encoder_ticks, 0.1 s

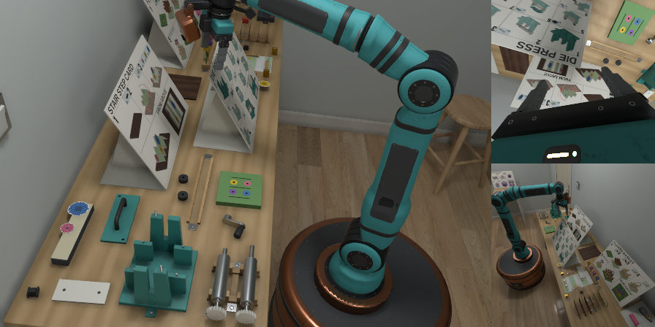R joints 43 -4 86 1 91 -50, 478 -388 1131, 9 -7 -99, -11 99 -8, 102. Camera 801 752 1783, -28 -69 -66, -95 30 9
2539,2003,3029,2055,3082,1480,102

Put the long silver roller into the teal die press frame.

2486,1928,3137,2072,2971,1446,86
